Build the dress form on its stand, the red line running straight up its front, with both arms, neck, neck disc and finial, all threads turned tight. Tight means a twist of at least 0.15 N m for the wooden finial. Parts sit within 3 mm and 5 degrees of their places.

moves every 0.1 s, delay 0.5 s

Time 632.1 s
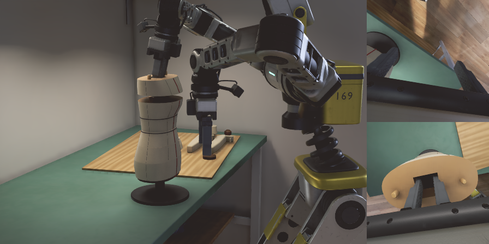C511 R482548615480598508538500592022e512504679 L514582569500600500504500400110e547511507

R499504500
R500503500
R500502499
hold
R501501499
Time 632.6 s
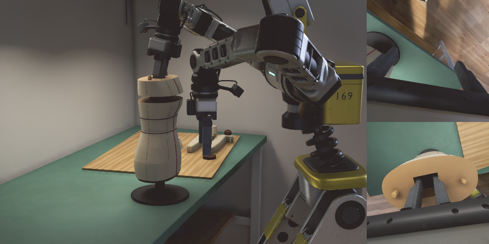C511 R482548615481598508538500593022e512505679 L514582569500600500504500400110e547511507

R502501500
R501501501
R500501502
R500501501
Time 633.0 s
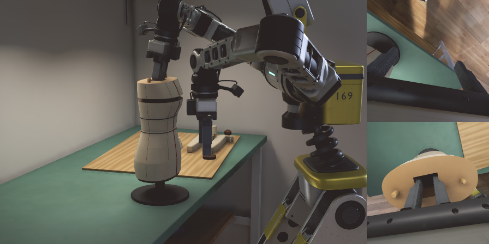C511 R482550614481598508538500593022e511505679 L514582569500600500504500400110e547511507

R499501500
R499503500
R500504500
R501505500
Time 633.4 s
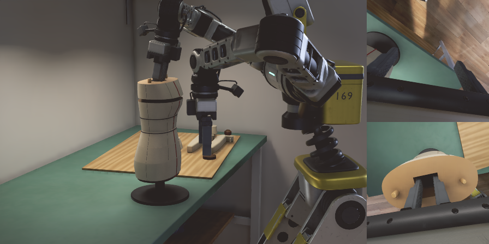C511 R482550615481598508538500593022e511505679 L514582569500600500504500400110e547511507

R500504500
R500503500
hold
hold
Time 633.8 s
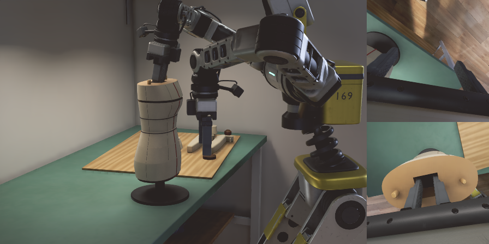C511 R482551615481598508538500593022e511506680 L514582569500600500504500400110e547511507

hold
hold
hold
R500503500500500499490
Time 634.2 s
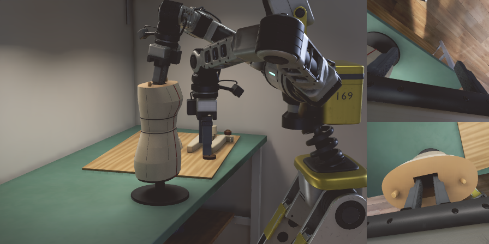C511 R482552615481598508538500593022e511506680 L514582569500600500504500400110e547511507

R500502500500500499490
R500502500500500499490
R499500500499500500495
hold
R500500500500500500500
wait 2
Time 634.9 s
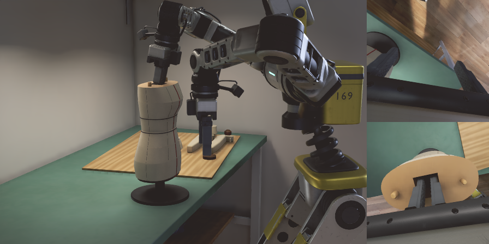C511 R482553615481598508538500593012e511507680 L514582569500600500504500400110e547511507

hold
hold
hold
R500499500
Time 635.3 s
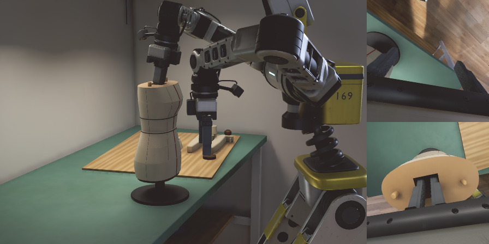C511 R482553615481598508538500593012e511507680 L514582569500600500504500400110e547511507

R500498500
R500495500
R500491500
R500483501
R501477503
R501478513
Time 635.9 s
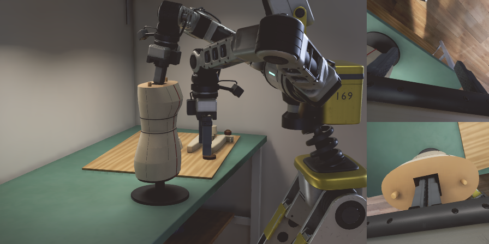C511 R482553615481598508538500593004e511507680 L514582569500600500504500400110e547511507

R500483526500500499495
R501491540499500498500e506497536
R502497548499500498500e508501545
R501501551499500498500e509506547
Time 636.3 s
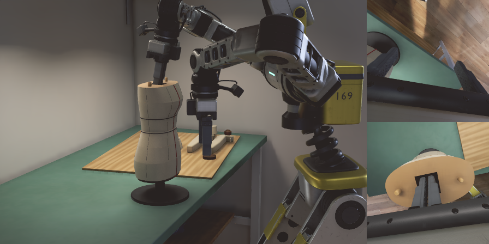C511 R482547615481598508538500593004e512504679 L514582569500600500504500400110e547511507

R501505551499500498500
R502512549500500498500
R502520547500500497500
R501526544
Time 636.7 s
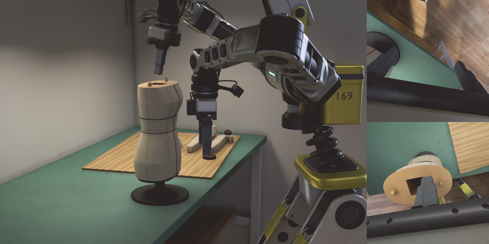C511 R483541625483598507538500593000e514502689 L514582569500600500504500400110e547511507

R501529543500500498500
R501530543499499498500
R501530543499499498500
R501530543500500498500
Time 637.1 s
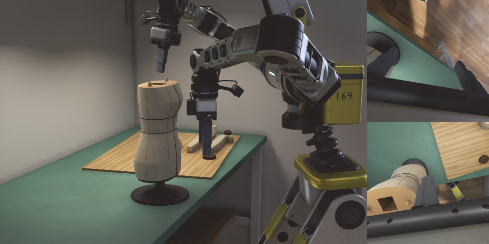C511 R484544650485599505538501593000e520509714 L514582569500600500504500400110e547511507

R502530542500500498500
R502530542499500497500
R501530543e526516521
R501530543500500498500
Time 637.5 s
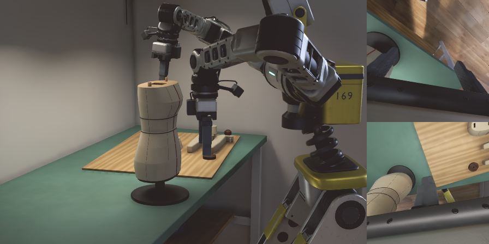C511 R484557670488599504537501593000e528519730 L514582569500600500504500400110e547511507

R502529542500500498500
R501530543499500498500
R501530543499500498500
R501530543
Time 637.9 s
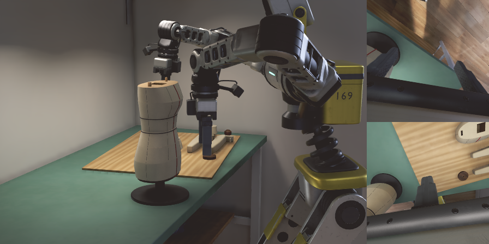C511 R485571689492600503537500593000e539528740 L514582569500600500504500400110e547511507

R501529542500500498500
R502530543499499498500
R502530542499500498500
R501531538
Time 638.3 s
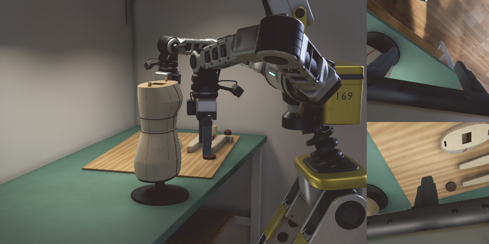C511 R485584708495600501537500593000e550535747 L514582569500600500504500400110e547511507

R500531531500500499500
R501526520
R500518509
R500509503
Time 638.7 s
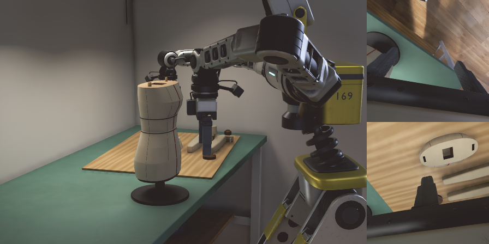C511 R486598727499600500536500593000e556539749 L514582569500600500504500400110e547511507

hold
R500500500500500500500
hold
hold
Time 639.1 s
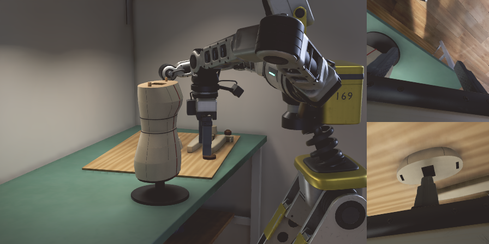C511 R487610738500600500536500593000e557541749 L514582569500600500504500400110e547511507

R500505498
R500512498500499500500
R500519498
R500522499
R500520499e494501499
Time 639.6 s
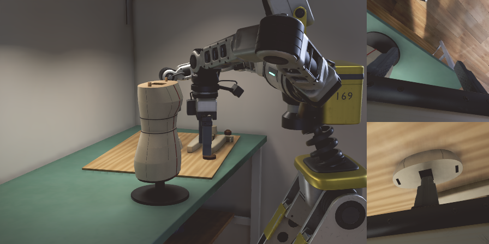C511 R487611739500600500536500593000e557542749 L514582569500600500504500400110e547511507

R500514500e495498499
R499507500e497499499
R500503500500500500516
hold
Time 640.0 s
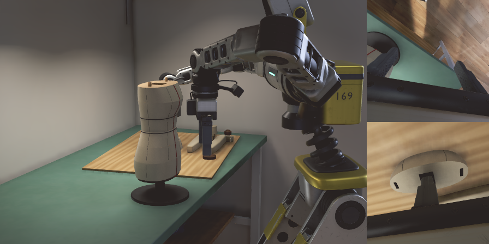C511 R487619738500600500535500594000e555543749 L514582569500600500504500400110e547511507

hold
R500499500
R500497500
R500491500
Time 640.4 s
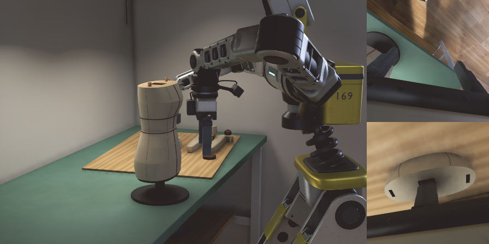C511 R487623738500600500535500594003e553543748 L514582569500600500504500400110e547511507

R500484500
R500471500
R500459498
R499455491
R499457482
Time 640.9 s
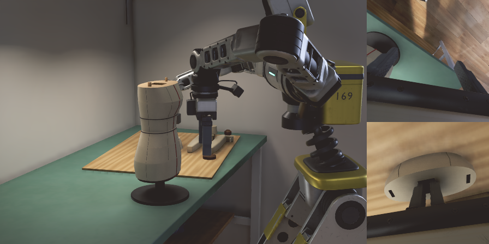C511 R487622738500600500535500594010e554542748 L514582569500600500504500400110e547511507

R500461472
R500464464
R499466461
R498467460
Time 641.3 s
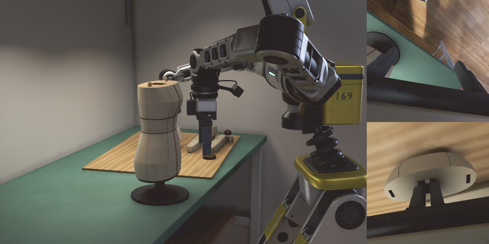C511 R487608737500600500536500593010e557540749 L514582569500600500504500400110e547511507

R499467460500501500500e482486492
R499467460
R499466460
R499467460
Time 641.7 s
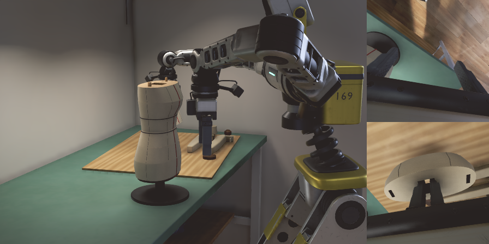C511 R486593726500600500535500593010e555538749 L514582569500600500504500400110e547511507

R499467460
R499466460
R499466459
R499467460e478476476
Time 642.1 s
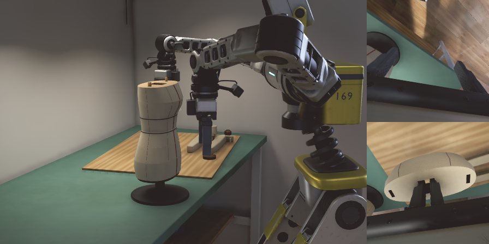C511 R486576706500600500536500593010e545531744 L514582569500600500504500400110e547511507

R499467460
R499467460499501500500
R499468459e486471469
R498470459e489468466
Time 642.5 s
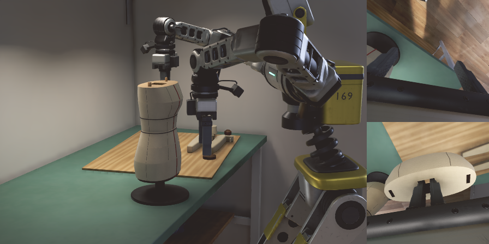C511 R485561688500600500536500593010e534523736 L514582569500600500504500400110e547511507

R499477457
R499486453500500500500
R498494450
R498498449
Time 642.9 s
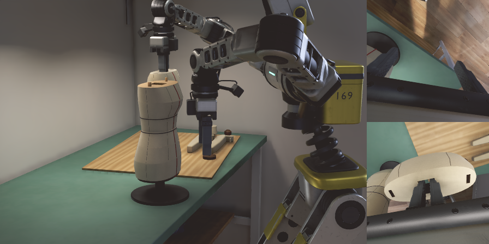C511 R485547671500600500537500593010e526511723 L514582569500600500504500400110e547511507

R499500449500501500500
R499500448
R499500450
R499501454
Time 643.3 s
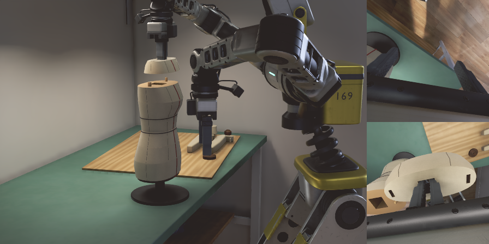C511 R484538651500600500537500593010e520503707 L514582569500600500504500400110e547511507

R499502466
R499502479
R499501491
R500500498
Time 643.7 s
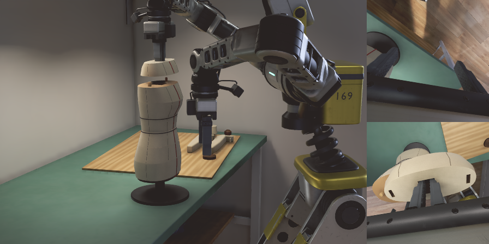C511 R483538628501600500538499592010e515501687 L514582569500600500504500400110e547511507

hold
hold
hold
hold
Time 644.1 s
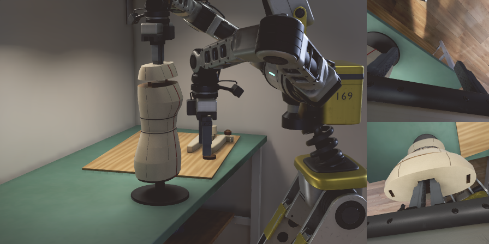C511 R483538614500600500538500593010e514501677 L514582569500600500504500400110e547511507

R500501500
R500503499
R500504499
R500504500
R499502500
R499501499
R501501499
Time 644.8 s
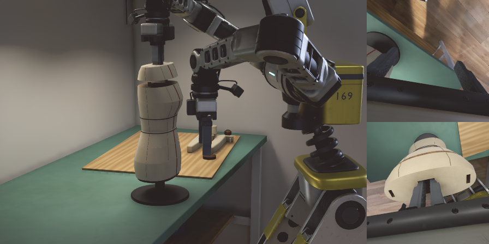C511 R483539614500600500538500592010e514502677 L514582569500600500504500400110e547511507

hold
R501501501
hold
R499501501
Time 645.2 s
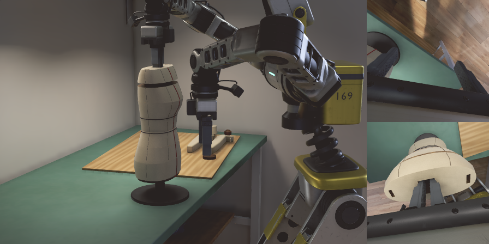C511 R483540614500600500538500592010e513502677 L514582569500600500504500400110e547511507

R498501501
R499503500
R500505499
R500505499
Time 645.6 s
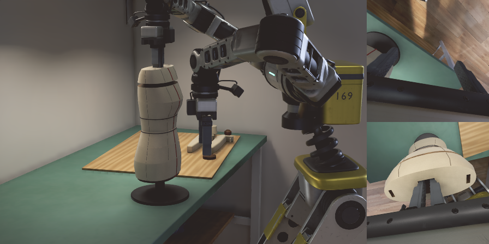C511 R483541614500600500538500592010e513502678 L514582569500600500504500400110e547511507

R501505500
hold
R500502500
hold
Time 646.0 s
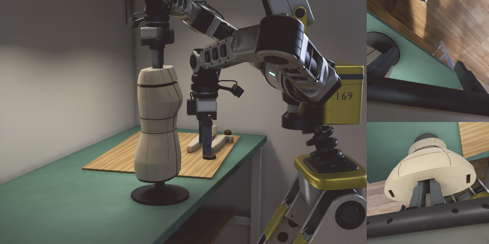C511 R483542614500600500538500592010e513503678 L514582569500600500504500400110e547511507

hold
hold
hold
hold
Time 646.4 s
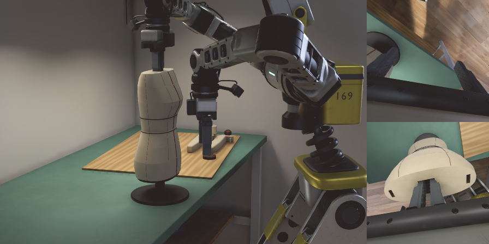C511 R483543614500600500538500592010e513503678 L514582569500600500504500400110e547511507

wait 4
R500502500500500500495
R500502500500500500495
hold
hold
hold
R500499500
R500497500
R500493500
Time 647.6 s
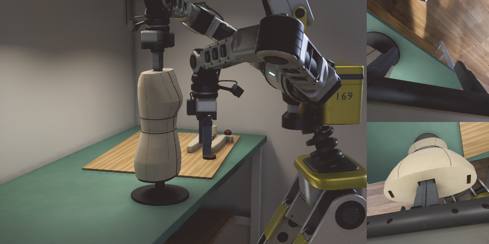C511 R483543614500600500538500592000e513503678 L514582569500600500504500400110e547511507

R501488500
R501481502
R502478507500497500500
R507482519500493501500
R511490532500490502540
R515497542500487503540
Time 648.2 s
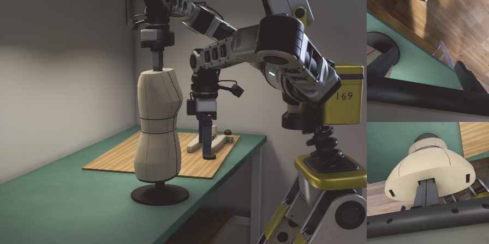C511 R483541614500600500538500592000e513502678 L514582569500600500504500400110e547511507

R517501547501485503540e512500551
R518502549501484502520e520497551
R519504549501484502500e522501550
R518510547501484503500e519511549
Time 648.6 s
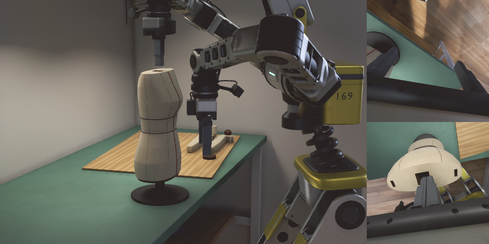C511 R485533620499600500532501595000e516499685 L514582569500600500504500400110e547511507

R516517544500484503500e518518547
R515524542500485502500
R515529540500485502500
R514530539499484502500
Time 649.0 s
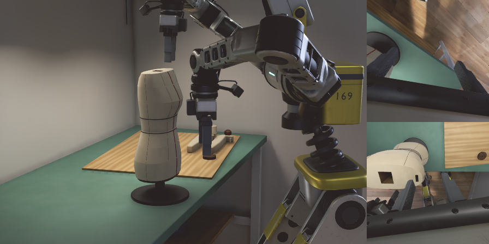C511 R493534641494600500509501600053e523499708 L514582569500600500504500400110e547512507

R514530539499484502500
R515530539499484503500
R515531539499484503500
R515531539500485503500
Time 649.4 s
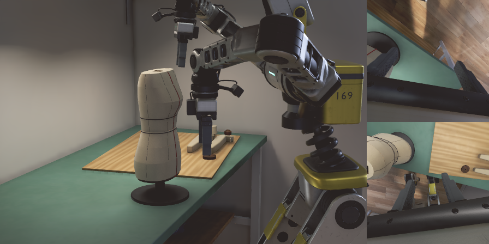C511 R500542660490599498485501599053e532510728 L514582569500600500504500400110e547511507

R515530539500485502500
R515530539499484502500
R515530539498484502500
R515530539498484502500
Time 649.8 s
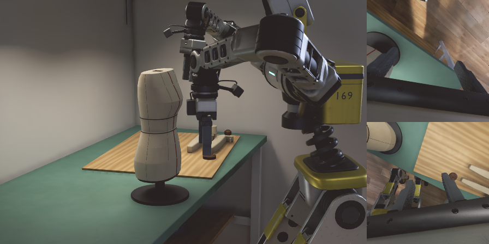C511 R507556677487599493461502592053e548525744 L514582569500600500504500400110e547511507

R515530539498484502500
R516531539498484502500e552524494
R516530539498484502500
R515530539498483502500
